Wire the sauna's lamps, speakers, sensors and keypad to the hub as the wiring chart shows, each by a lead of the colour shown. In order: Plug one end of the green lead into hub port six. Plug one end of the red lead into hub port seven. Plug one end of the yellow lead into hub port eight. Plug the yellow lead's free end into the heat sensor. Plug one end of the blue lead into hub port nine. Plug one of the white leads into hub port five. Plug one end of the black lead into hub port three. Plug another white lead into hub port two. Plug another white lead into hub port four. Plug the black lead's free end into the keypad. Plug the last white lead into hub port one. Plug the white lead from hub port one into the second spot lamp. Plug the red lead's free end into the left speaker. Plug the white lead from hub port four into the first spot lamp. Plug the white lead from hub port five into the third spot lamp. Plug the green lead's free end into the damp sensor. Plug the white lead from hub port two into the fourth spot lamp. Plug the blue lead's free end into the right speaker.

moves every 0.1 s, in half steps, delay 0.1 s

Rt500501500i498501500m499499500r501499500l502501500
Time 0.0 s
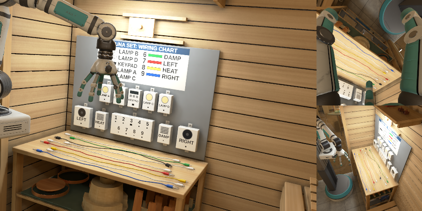C510 R449550565500600500419500558158t500410647i585472647m553573647r447573647l415472647e351462554

Rt500504500i494502501m497495501r503495501l506502501
Rt500526507i483506505m489485505r511485505l517506505
Rt500529507i482506505m489485505r511485505l518506505
Rt500529505i482506504m489485504r511485504l518506504
Rt500529501i482506502m489485502r511485502l518506502
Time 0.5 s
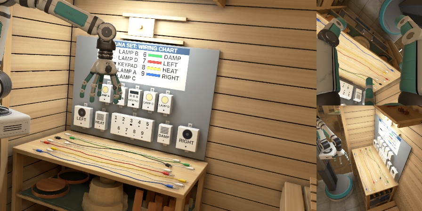C510 R449550565500600500419500558124t500436653i569478651m543559651r457559651l431478651e351462554

Rt500526499i482506501m489485501r511485501l518506501
Rt500520497i482506500m489485500r511485500l518506500
Rt500513496i482506499m489485499r511485499l518506499
Rt500510495i483506498m490486498r511485498l516505498
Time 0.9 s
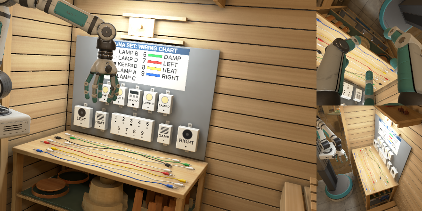C510 R449550565500600500419500558074t500466652i548485652m530541652r470541652l452485652e351462554

Rt500508496i483505497m491487498r511485497l515505498
Rt500505497i485505496m492489498r510486496l513504498
Ri489503496m492490498r510486495l512504498
Rm492490497r510486493l512504497
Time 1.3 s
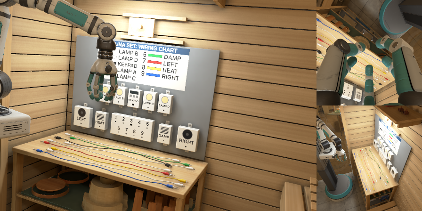C510 R449550565500600500419500558041t500476647i528491649m519526650r483523649l470490650e351462554

Rm493490498r510487493l512504497 B503496505
Rm494491498r509487492l509503498 B509486518
R504500499r509488491 B518473533
Rr508488490l503501499 B526462545
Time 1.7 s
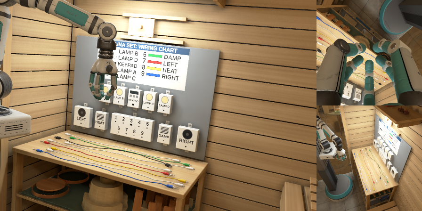C510 R451550569501600500417500555019t500476647i524492647m511515648r495507640l483495647e357462555

Rm499499499r508489489 B530457552
R505502503r508490489 B530457553
Rr507491488 B526463547
Rr506491487 B519473535
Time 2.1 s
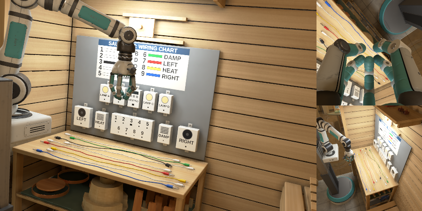C510 R470551587500600500409500542016t500476647i524492647m509513647r504494627l484495647e377462559

Rr506492487 B510486518
Rr505493486
Rr504494488
Rr502497490
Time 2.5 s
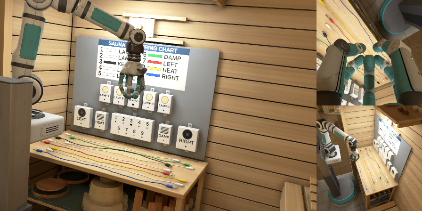C510 R474550593500600500407500537023t500476647i524492647m509513647r511485611l484495647e380462560

Rr501498492
Rr500500494
Rr500500494
Rr500500494
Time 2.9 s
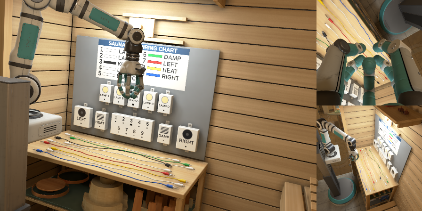C510 R474550593500600500407500537025t500476647i524492647m509513647r513482601l485495647e381462560

Rr500501494
Rr500501495
hold
R498494513503512497500
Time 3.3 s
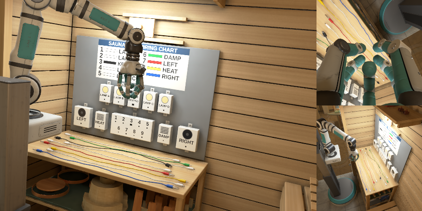C510 R474550593500600500407500537025t500476647i524492647m509513647r513483594l485495647e381462560

R493488535505528493500
R487482553509546492500
R485480565514560491500
R484480568516566491500
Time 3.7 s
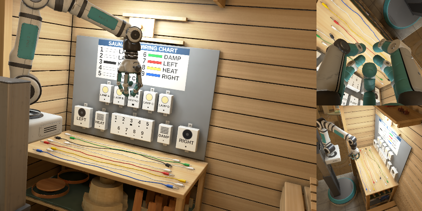C510 R472548602505600504420501561025t500476647i524492647m509513647r513483593l485495647e377462559

R485480565519568494500
R486482561521570498500
R488482560524572501500
R488484560524572503500
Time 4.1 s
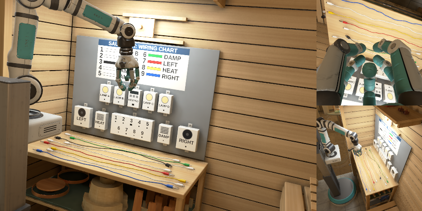C510 R469544617514598513462493592025t500476647i524492647m509513647r513483593l485495647e374462557

R488486557526570506500
R488486557528570508500
R490486556527570511500
R490486556527570514500
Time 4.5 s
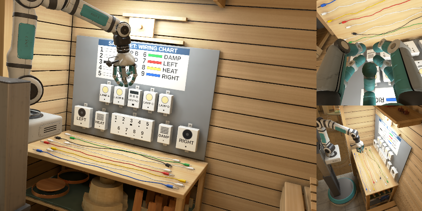C510 R466540630519595523515474595025t500476647i524492647m509513647r513483593l485495647e374462557

R490486556529570515500
R490488556531570518500
R491488555531568521500
R491488555529568522500
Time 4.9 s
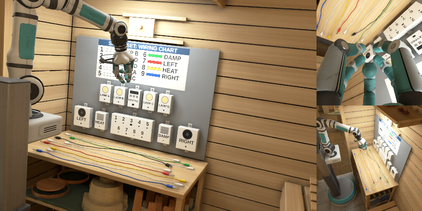C510 R464538643522592533564461566025t500476647i524492647m509513647r513483593l485495647e375462558

R493488556531568524500
R493488556532568525500
R493488556532566528500
R491488557533566533500
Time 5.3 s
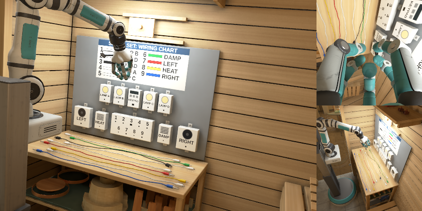C510 R462535657524588541593467516025t500476647i524492647m509513647r513483593l485495647e377462560

R494490558533566533500
R495488559533564533500
R492490559534564537500
R492490562534564540500
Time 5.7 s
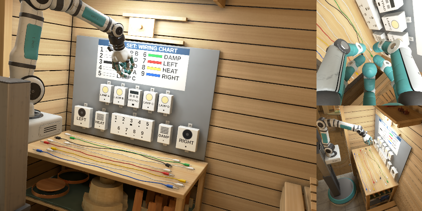C510 R460533670525583549593495463025t500476647i524492647m509513647r513483593l485495647e380462564

R493490563534562540500
R493490566532560541500
R493490569532558544500
R493492563531552539500
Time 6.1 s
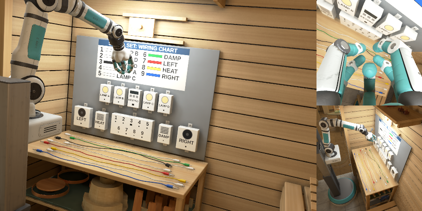C510 R459531686525578557561533428025t500476647i524492647m509513647r513483593l485495647e384463570

R493492553524540532500
R495494531515524521500
R498496510506510508500
hold
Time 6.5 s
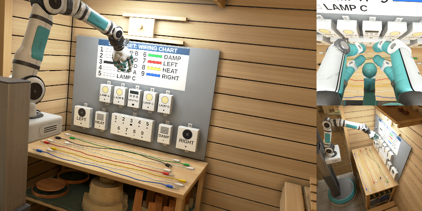C510 R457530696524575562532554422025t500476647i524492647m509513647r513483593l485495647e386464574

hold
hold
hold
hold
R502496493
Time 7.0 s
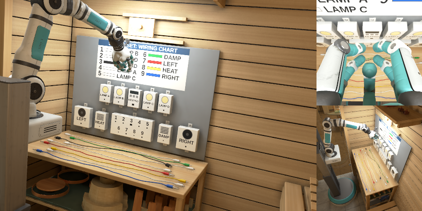C510 R457530696524575562533554422025t500476647i524492647m509513647r513483593l485495647e386464574

hold
hold
hold
hold
R500502497
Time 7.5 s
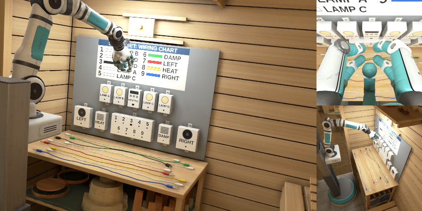C510 R457530696524575562533554422025t500476647i524492647m509513647r513483593l485495647e386464574

R500508497e500508500
R500516497e499520498
R500524497e499528498
R500530497e499534498
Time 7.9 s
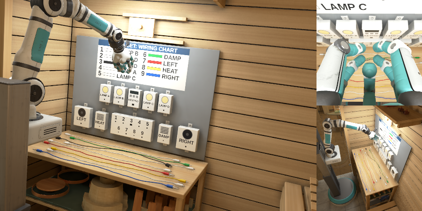C510 R457535696524575562533554422025t500476647i524492647m509513647r513483593l485495647e386468574

R499540496e499538498
R499548496e500540500
R500544497e500540500
R500540497e500540500
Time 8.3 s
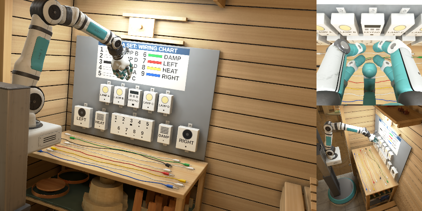C510 R457544696524575562533554422025t500476647i524492647m509513647r513483593l485495647e386476574

R500538497e500540500
R502538496e500540500
R502534496e499540498
R500536497e499540498
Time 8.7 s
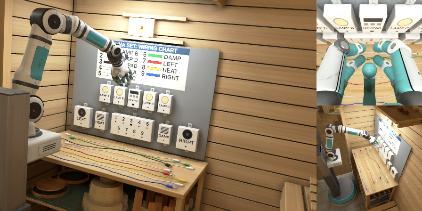C510 R458553696524575562533554422025t500476647i524492647m509513647r513483593l485495647e386485574

R500540497e500540500
R500538497e500540500
R500534497e499540498
R499538496e499540498
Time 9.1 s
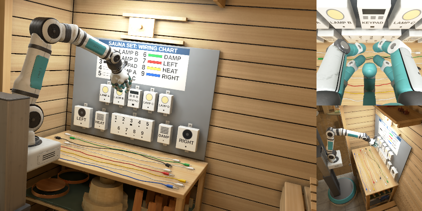C510 R457563696524575562533554422025t500476647i524492647m509513647r513483593l485495647e386494574

R499538496e499540498
R500538497e500540500
R500538497e500540500
R500540497e500540500
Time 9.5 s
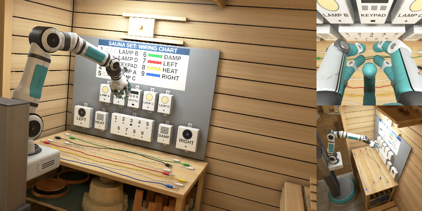C510 R457571696524575562533554422025t500476647i524492647m509513647r513483593l485495647e386503574

R500536497e500540500
R500536497e500540500
R500536497e500540500
R500536497e499540498
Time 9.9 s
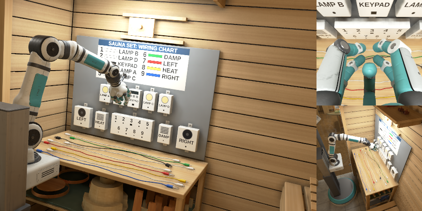C510 R457579696524575562533554422025t500476647i524492647m509513647r513483593l485495647e386512574

R500538497e499540498
R500538497e500540500
R500538497e500540500
R500538497e499540498
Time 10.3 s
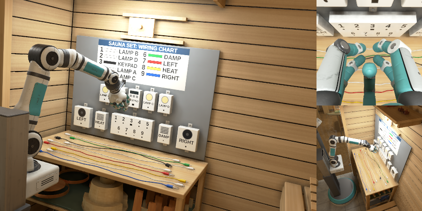C510 R457588696524575562533554422025t500476647i524492647m509513647r513483593l485495647e386521574

R500538497e499540498
R500532497e499540498
R500524497e497538497
R502514496e499526498
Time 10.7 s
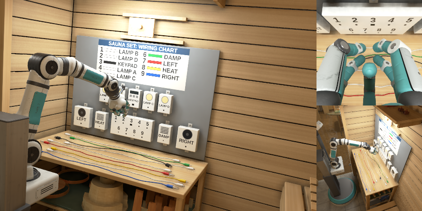C510 R457596696524575562533554422025t500476647i524492647m509513647r513483593l485495647e386530574

R502506496
R499502496
hold
hold
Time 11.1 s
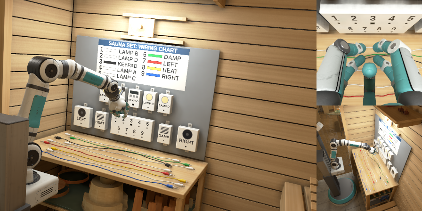C510 R457597696524575562533554422025t500476647i524492647m509513647r513483593l485495647e386531574

R484510506497492500500
R468520514493482501500
R457528521490474501500
R451530523490468501500
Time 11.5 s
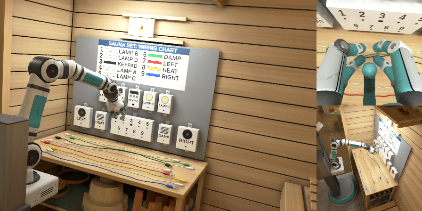C510 R451601699517578561542550424025t500476647i524492647m509513647r513483593l485495647e387532576

R450532521490466501500
R453528522490466501500
R454528520493466501500
R456528519494466502500
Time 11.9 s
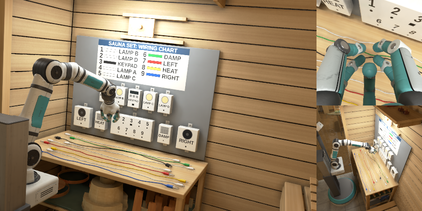C510 R440608704502582557561545434025t500476647i524492647m509513647r513483593l485495647e389533582

R457526518496466501500
R459526519496466501500
R459526519497466503500
R459528519498466504500
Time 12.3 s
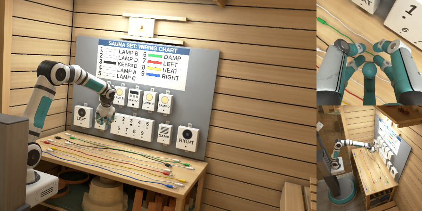C510 R430614708487584553575543450025t500476647i524492647m509513647r513483593l485495647e391536588

R460526518501464504500
R459526516501464504500
R459526516504466505500
R457526518504466505500
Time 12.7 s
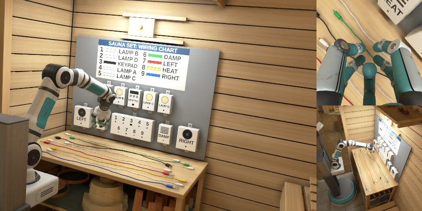C510 R420621713471583547585546472025t500476647i524492647m509513647r513483593l485495647e394540595

R459526519504466505500
R459528519505466506500
R457528518508466506500
R456528519509468508500
